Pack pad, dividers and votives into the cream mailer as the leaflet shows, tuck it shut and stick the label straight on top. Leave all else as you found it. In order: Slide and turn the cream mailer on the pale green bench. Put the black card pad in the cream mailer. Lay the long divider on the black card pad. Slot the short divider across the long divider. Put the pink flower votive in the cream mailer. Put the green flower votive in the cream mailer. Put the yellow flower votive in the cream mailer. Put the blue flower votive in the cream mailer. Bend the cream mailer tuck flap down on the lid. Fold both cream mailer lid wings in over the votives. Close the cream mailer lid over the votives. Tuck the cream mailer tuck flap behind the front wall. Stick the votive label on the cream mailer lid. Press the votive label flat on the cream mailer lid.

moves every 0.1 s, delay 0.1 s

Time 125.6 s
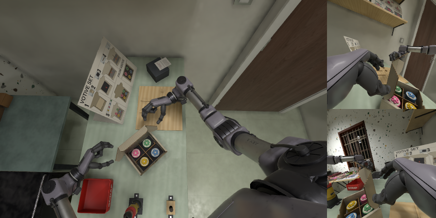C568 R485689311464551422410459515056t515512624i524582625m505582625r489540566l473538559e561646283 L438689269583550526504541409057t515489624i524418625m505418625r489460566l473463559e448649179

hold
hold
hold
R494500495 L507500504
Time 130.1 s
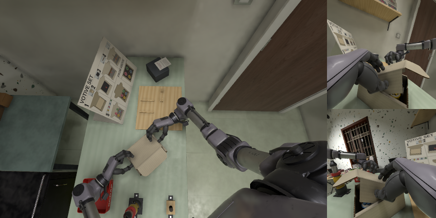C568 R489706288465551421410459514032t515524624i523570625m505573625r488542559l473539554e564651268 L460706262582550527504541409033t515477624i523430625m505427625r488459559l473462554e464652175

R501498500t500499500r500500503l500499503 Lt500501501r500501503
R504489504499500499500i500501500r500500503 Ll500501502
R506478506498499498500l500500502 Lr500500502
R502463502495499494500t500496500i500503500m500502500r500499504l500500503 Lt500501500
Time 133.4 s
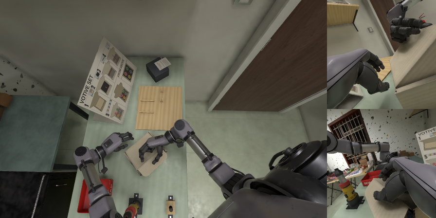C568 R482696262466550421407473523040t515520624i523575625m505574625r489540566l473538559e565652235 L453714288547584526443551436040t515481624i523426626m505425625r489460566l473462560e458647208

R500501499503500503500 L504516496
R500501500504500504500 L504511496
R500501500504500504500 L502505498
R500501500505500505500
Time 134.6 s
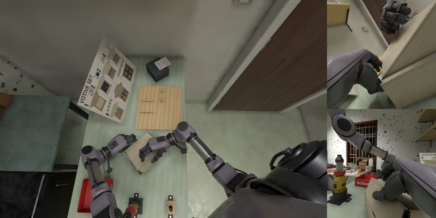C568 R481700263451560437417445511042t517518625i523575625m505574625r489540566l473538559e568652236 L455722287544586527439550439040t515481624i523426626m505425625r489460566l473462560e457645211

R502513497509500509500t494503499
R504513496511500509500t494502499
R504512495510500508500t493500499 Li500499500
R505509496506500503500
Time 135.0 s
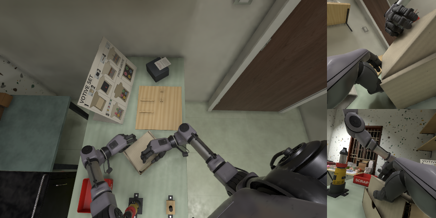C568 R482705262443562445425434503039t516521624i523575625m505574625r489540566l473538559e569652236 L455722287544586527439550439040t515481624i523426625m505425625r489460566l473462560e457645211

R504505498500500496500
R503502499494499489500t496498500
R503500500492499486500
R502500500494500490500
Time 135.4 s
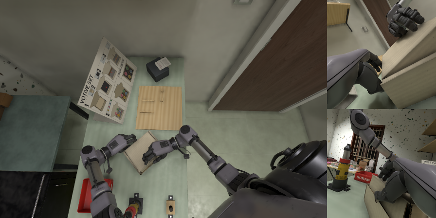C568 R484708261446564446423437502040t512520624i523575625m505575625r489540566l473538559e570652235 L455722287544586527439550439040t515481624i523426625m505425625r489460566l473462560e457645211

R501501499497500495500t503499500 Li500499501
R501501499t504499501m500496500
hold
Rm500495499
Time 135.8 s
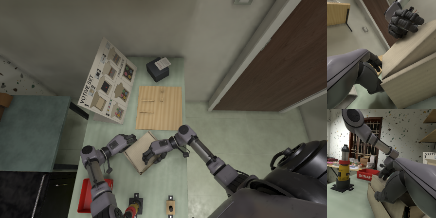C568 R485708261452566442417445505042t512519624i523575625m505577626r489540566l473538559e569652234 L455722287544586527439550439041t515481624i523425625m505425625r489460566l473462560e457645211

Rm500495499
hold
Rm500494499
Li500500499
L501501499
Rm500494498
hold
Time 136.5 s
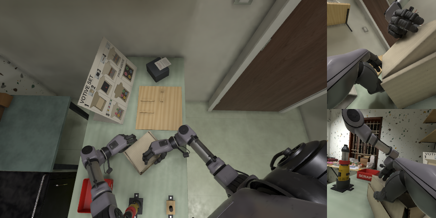C568 R485708261452566442417444505041t514519625i523575625m505575626r489540566l473538559e569652234 L455722286544586527439550439041t515481624i523425625m505425625r489460566l473462560e457645211

hold
R502507498m500495499 Li500501500
R503512497
R503515497 Li500501501
R502514498
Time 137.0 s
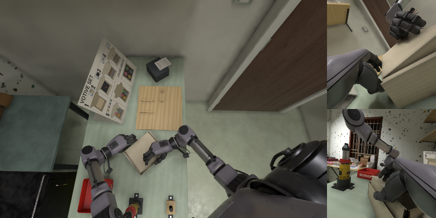C568 R485710260452566442417444505040t514519625i523575625m505573625r489540566l473538559e569652235 L455722286544586527439550439040t515481624i523426625m505425625r489460566l473462560e457645211

R502514498m500497500
R502512498m500498500
R501508499
hold
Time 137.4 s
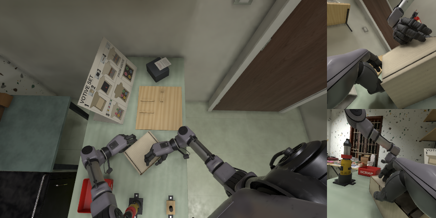C568 R486715259452566442417444505040t514519625i523575625m505573625r489540566l473538559e568652237 L455722286544586527439550439040t515481624i523426626m505425625r489460566l473462560e457645211

Rm500499500
Li500500499
R501499499m500499500 L500499500
R500490499m500500501 L496493504
R500478500m500501500 L493486508
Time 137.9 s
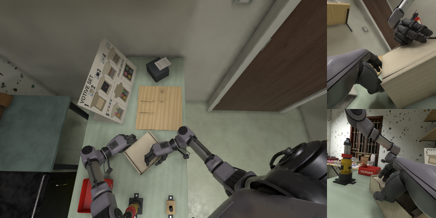C568 R486716259452566442417444505040t514519625i523575625m505573625r489540566l473538559e568652237 L455722286544586527439550439040t515481624i523426625m505425625r489460566l473462560e457645211

R499472501m500502500 L492477510
R499471500 L494472507
R500472499m500501500 L497468504
R500474499 L497466503
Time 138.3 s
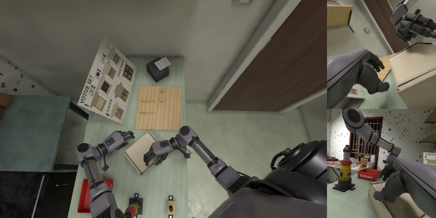C568 R486706260453566442417445505041t514519625i523575625m505574625r489540566l473538559e571651232 L452713290544586527439550439040t515481624i523426625m505425625r489460566l473462560e458646209

R500484500 L498466504500500500500
R499492500 L497468503
L498479502
R500500500 L499491501
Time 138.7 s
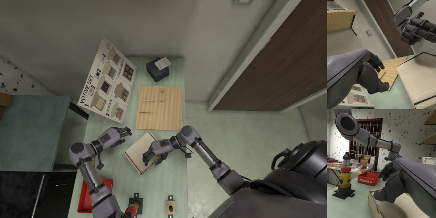C568 R486698259453566442417445505041t514519625i523575625m505574625r489540566l473538559e572650229 L451699291543586527438550439040t515481624i523426625m505425625r489460566l473462560e462648206

hold
hold
L500500500
hold
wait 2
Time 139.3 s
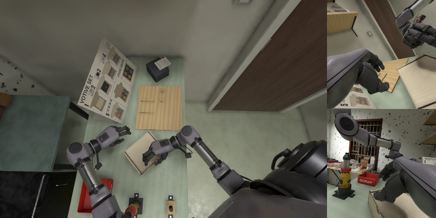C568 R486698259453566442417445505041t514519625i523575625m505574625r489540566l473538559e572650229 L451697291543586527438550439040t515481624i523426625m505425625r489460566l473462560e462648206

hold
L499500500
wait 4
B500500497
B501499492
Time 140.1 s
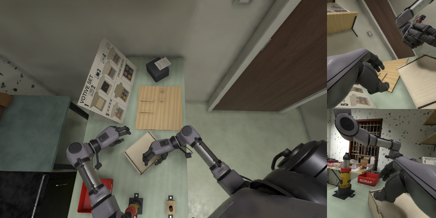C568 R486698259453566442417445505041t514519625i523575625m505574625r489540566l473538559e572650229 L451697291543586527438550439040t515481624i523426625m505425625r489460566l473462560e462648206

B503499485
B504498478
B505498472
B506497465
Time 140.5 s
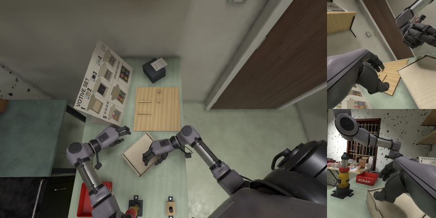C568 R486698259452566442417445505041t514519625i523575625m505574625r489540566l473538559e572650229 L451697291543586527438550439040t515481624i523426625m505425625r489460566l473462560e462648206

B507497460
B508496454
B508496449
B509495443
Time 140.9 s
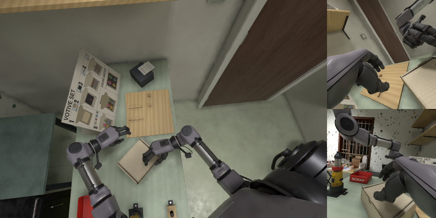C568 R486698259452566442417445505041t514519625i523575625m505574625r489540566l473538559e572650229 L451697291543586527438550439040t515481624i523426625m505425625r489460566l473462560e462648206

B510495438
B511495433
B512494430
L500500500 B513494427
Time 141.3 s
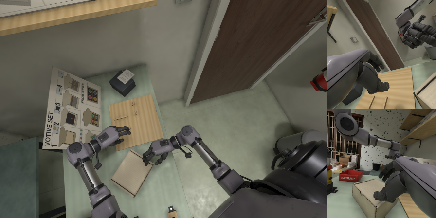C568 R486698259452566442417445505041t514519625i523575625m505574625r489540566l473538559e572650229 L451697291543586527438550439040t515481624i523426625m505425625r489460566l473462560e462648206

B513493424
B513493418
B514493415
B514493413
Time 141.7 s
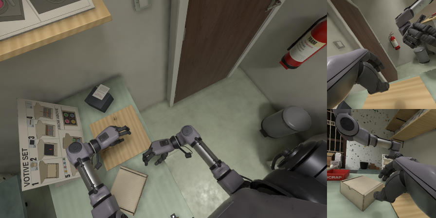C568 R486698259452566442417445505041t514519625i523575625m505574625r489540566l473538559e573650228 L451697291543586527438550439040t515481624i523426625m505425625r489460566l473462560e462648209

B514493414
B515492412
B515492411
B514492412
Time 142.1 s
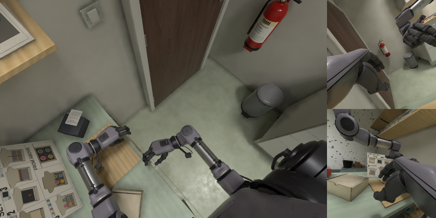C568 R486698259453566442417445505041t514519625i523575625m505574625r489540566l473538559e572650229 L451697291543586527438550439040t515481624i523426625m505425625r489460566l473462560e462648206

B514493412
B514493414
B515493413
B514492415
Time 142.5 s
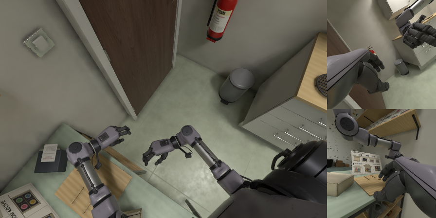C568 R486698259453566442417445505041t514519625i523575625m505574625r489540566l473538559e572650229 L451697291543586527438550439040t515481624i523426625m505425625r489460566l473462560e462648206

B514493417
B513493420
B513494424
B512494426
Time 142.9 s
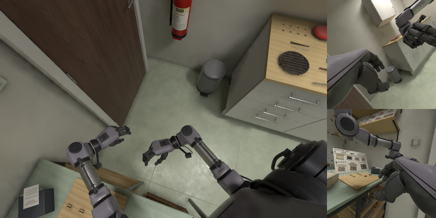C568 R486698260453566442417445505041t514519625i523575625m505574625r489540566l473538559e572650228 L451697291544586527438550439040t515481624i523426625m505425625r489460566l473462560e462648208

B512494431
B511494436
B510495442
B509496445
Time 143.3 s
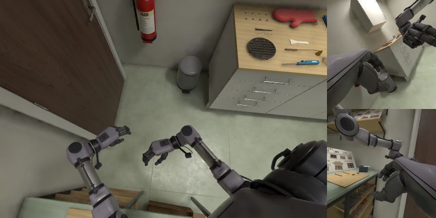C568 R486698259453566442417445505041t514519625i523575625m505574625r489540566l473538559e572650228 L451697291543586527438550439040t515481624i523426625m505425625r489460566l473462560e462648208

B508496449
B507497456
B506497463
B506498468
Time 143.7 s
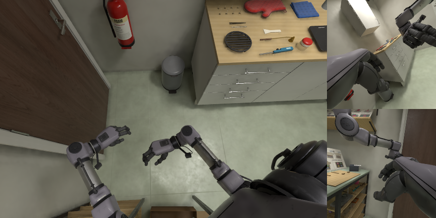C568 R486698259453566442417445505041t514519625i523575625m505574625r489540566l473538559e572650229 L451697291543586527438550439040t515481624i523426625m505425625r489460566l473462560e462648206

B505498474
B503498481
B502499487
B501500493
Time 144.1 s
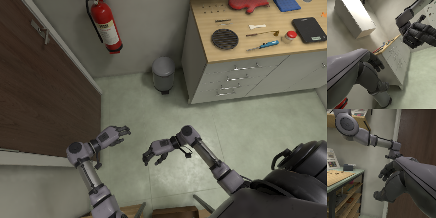C568 R486698259452566442417445505041t514519625i523575625m505574625r489540566l473538559e572650229 L451697291543586527438550439040t515481624i523426625m505425625r489460566l473462560e462648206

hold
hold
hold
hold
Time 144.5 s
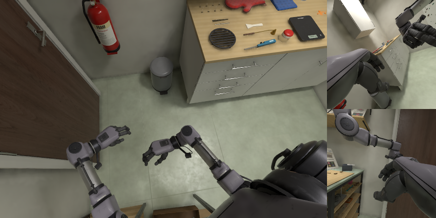C568 R486698259453566442417445505041t514519625i523575625m505574625r489540566l473538559e572650229 L451697291543586527438550439040t515481624i523426625m505425625r489460566l473462560e462648206

L488501483491489501500t500499500m500501500
L476502466482478501500t500496500i500503500m500504500
L473503456478473502500t500495500i500504500m500505500
L474502458478472503500t500495500m500505500
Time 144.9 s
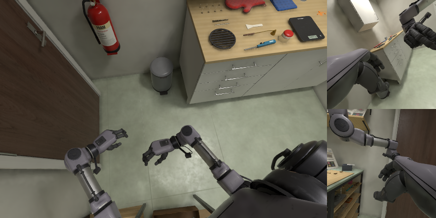C568 R486698259453566442417445505041t514519625i523575625m505574625r489540566l473538559e572650229 L446697285539589522448541425038t515479624i523426625m505427625r489459566l473462560e464650198

L476502461480472504500t500496500i500503500m500504500
L475502458481470505500t501500500i500499500m500501500
L474503457482470506500t501491498i500504500m500504499r500500499l500500499
L473503457483469507500t500499500i500500501m500501500r500501500l500501500
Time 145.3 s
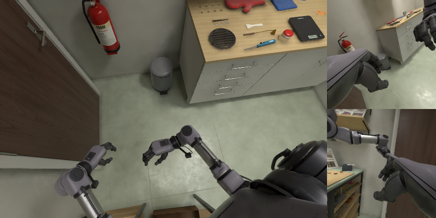C568 R486698259453566442417445505041t514519625i523575625m505574625r489540566l473538559e572650229 L435698267528596509483514402029t515475624i523430625m505432625r489459566l473462560e471653182

L472503457484469508500i500499500l500501500
L472502456486470509500i500501500l500500501
L470502453486469511500
L470502453487469512500
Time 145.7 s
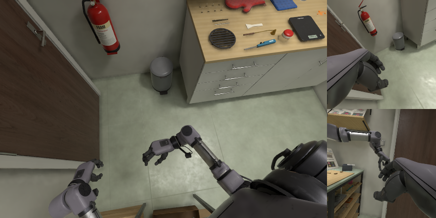C568 R486698259453566442417445505041t514519625i523575625m505574625r489540566l473538559e572650229 L423699248517598497527492404026t515473624i523430625m505433625r489460566l473463560e477652169

L469501451487468513500
L470500450489469514500
L470500448489469515500
L472500448490470516500
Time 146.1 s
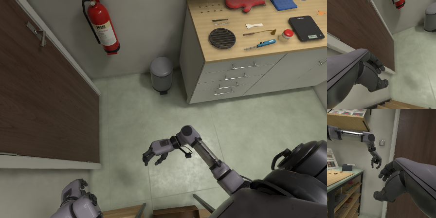C568 R486698259453566442417445505041t514519625i523575625m505574625r489540566l473538559e572650229 L410699227504599485568486428026t515473624i522432625m505433625r489460566l473463560e481650159

L472500448491471518500
L472501448492472519500
L473502447493472521500
L473503447495472522500
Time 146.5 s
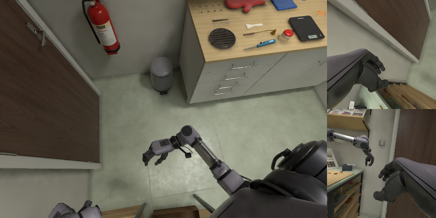C568 R486698259453566442417445505041t514519625i523575625m505574625r489540566l473538559e572650229 L398699205490596473593499464026t515473624i522433625m505433625r489460566l473463560e481647150

L473504446496473524500
L473505446497474525500
L473505447499475526500
L473504446500476527500
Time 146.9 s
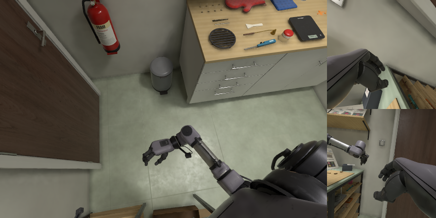C568 R486698259453566442417445505041t514519625i523575625m505574625r489540566l473538559e572650229 L386700183473588461595530501026t515473624i522433625m505433625r489460566l473463560e476644142

L473503445501478528500
L474503444503479529500
L475502446505480529500
L478501451505483526500
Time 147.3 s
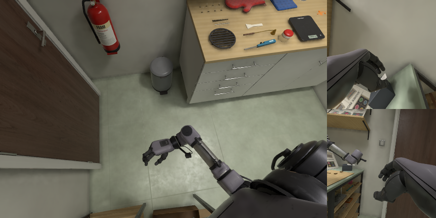C568 R486698259453566442417445505041t514519625i523575625m505574625r489540566l473538559e572650229 L374701160454575452571563531026t515473624i522433625m505433625r489460566l473463560e467643140

L486501468503489517500
L494501485501495507500
L499501496500498502500
hold
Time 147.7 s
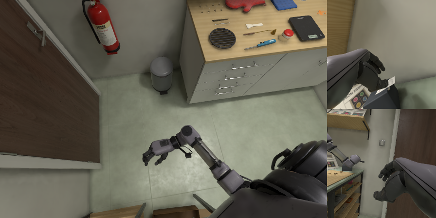C568 R486698259452566442417445505041t514519625i523575625m505574625r489540566l473538559e572650229 L368700146444565448547576544026t515473624i522433625m505433625r489460566l473463560e460643142

hold
L497513496500499499500
L494525492500498499500
L492528491500498500500
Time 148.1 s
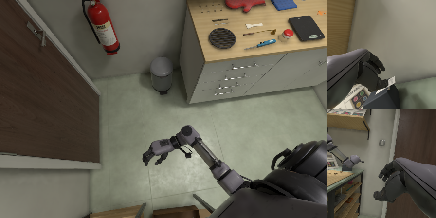C568 R486698259453566442417445505041t514519625i523575625m505574625r489540566l473538559e572650229 L367702145445564447547577544026t515473624i522433625m505433625r489460566l473463560e459643144

L492523491500498500500
L490515490
L488508488
L486503487
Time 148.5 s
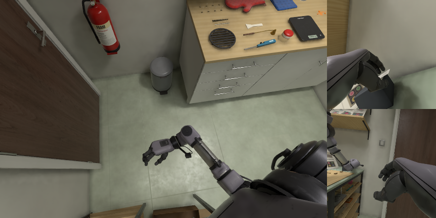C568 R486698259453566442417445505041t514519625i523575625m505574625r489540566l473538559e572650229 L364712141446564445545577545026t515473624i522433625m505433625r489460566l473463560e454646152

L487500487
L492500492
hold
hold
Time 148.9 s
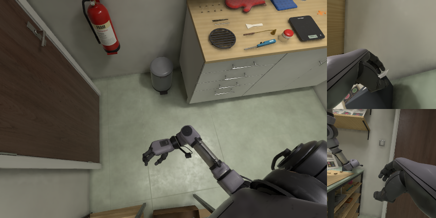C568 R486698259452566442417445505041t514519625i523575625m505574625r489540566l473538559e572650229 L359713136446564446545577546026t515473624i522433625m505433625r489460566l473463560e450645153

Lt500498500i500501500m500501500
Lt500495500i500504500m500505500
Lt500495500i500504500
Lt500495500i500505500m500505500
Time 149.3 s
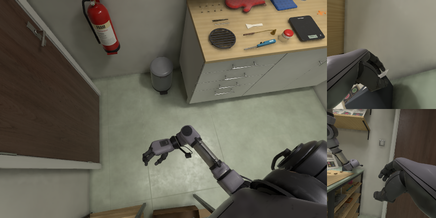C568 R486698259453566442417445505041t514519625i523575625m505574625r489540566l473538559e572650229 L359713136446564446546576546020t515470624i522435625m505436625r489460566l473463560e450645153

Lt500496500i500505500m500505500
Lt500496500i500505500m500505500
Lt500496500i500505500m500505500
Lt500496500i500505500m500505500
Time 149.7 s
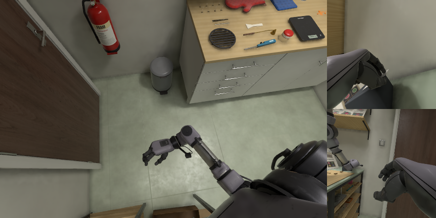C568 R486698259453566442417445505041t514519625i523575625m505574625r489540566l473538559e572650229 L359713136446564446546576546009t515465624i522441625m505442625r489460566l473463560e450645153

Lt500496500i500505500m500501500
L500500500t500495500i499505500
Lt500497500m500500499
Lt500496499i500503499m500504499l500500499
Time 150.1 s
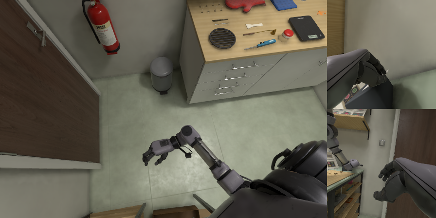C568 R486698259453566442417445505041t514519625i523575625m505574625r489540566l473538559e572650229 L359713136446564446545577546003t515461625i521445626m505443626r489460566l473463560e450645153

Lt501493497i500505498m500506498r500499498l500500497
Lt501489496i500506497m500507498r500500497
L500500500t501491496i499507497m500506497r500500497l500500497
L501496500t501493497r500500497l500500498
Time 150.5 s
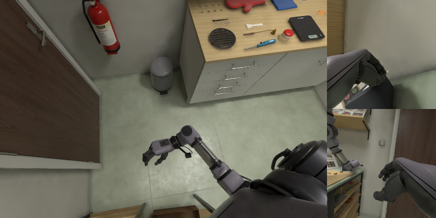C568 R486698259453566442417445505041t514519625i523575625m505574625r489540566l473538559e572650229 L359712136446564445545577545000t515458624i521446625m505445625r489460564l473463557e450645153

L501490501r500500497l500500498
L503483503r500500497l500500498
L504478505t501493498m500503499r500500497l500500498
L505473506r500499497l500499498
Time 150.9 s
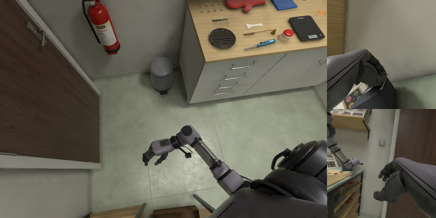C568 R486698259453566442417445505041t514519625i523575625m505574625r489540566l473538559e572650229 L360707136446565446546576546000t515458623i521447625m505447624r489460560l473463555e452644149

L505470505
L506469506
L506472505t501492497m500504498r500499499l500499498
L503481504
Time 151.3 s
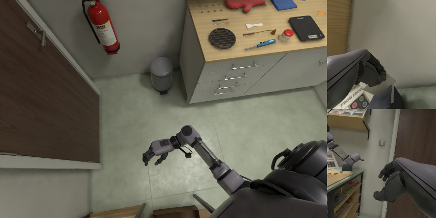C568 R486698259453566442417445505041t514519625i523575625m505574625r489540566l473538559e572650229 L362695139446565446546576546000t515458623i521447625m505447625r488459557l473462553e455640139

L501492501
Li499507497r500499499l500499499
L500500500
hold
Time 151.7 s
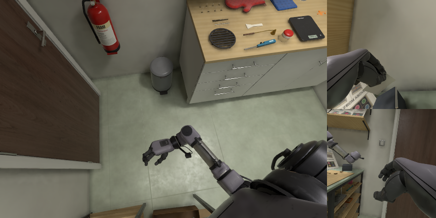C568 R486698259453566442417445505041t514519625i523575625m505574625r489540566l473538559e572650229 L363692140446565446546576546000t515458623i521447625m505447625r488458556l472460551e456638135

hold
Rt501501500
Rt516507500i501511500m500505501r500500501
Rt540526493i503532497m500518503r500499515l500499506
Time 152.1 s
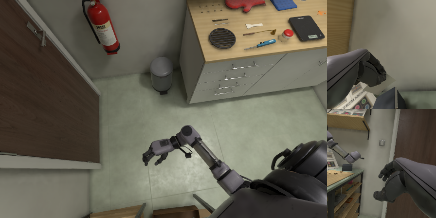C568 R486698259453566442417445505041t516519625i523575625m505574625r489540566l473538559e572650229 L362691140446564446546576546000t515458623i521447625m505447625r488457556l472460551e455638136

Rt550547477i506553484m500552496r499526547l499507528
Rt535561461i505550477m500567480r494577547l492544543
Rt500561457i504534477m500548480r492597516l484580521
Rt487538472m500521486r493573486l485570499
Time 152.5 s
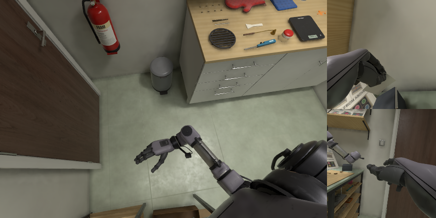C568 R486698259453566442417445505045t573575595i529633608m505637616r485590622l469562601e572650229 L362692140446564446546576546000t515458623i521447625m505447625r488457556l472460551e455638136

Rt489515490i500503497m500509492
Rt496500501i499488511m500498502r499510492l498509492
Rt496487509i495460526m500462518r502483511l501497502
Rt488474512i492428526m500412506r507429514l508462514
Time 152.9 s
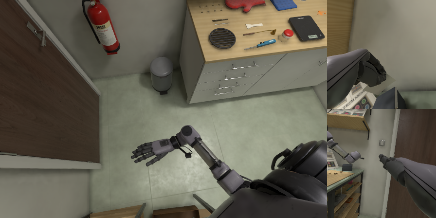C568 R486698259453566442417445505025t559599578i529633607m505645610r480641602l457617590e572650229 L362692140446564446546576546000t515458623i521447625m505447625r488457556l472460551e455638136

Rt477461508i492423512m500408468r508404480l515428496
Rt468458497i495447499m500441449r506427452l514431470
Rt475469493i498477496r502472454l507462460
Rt486483496
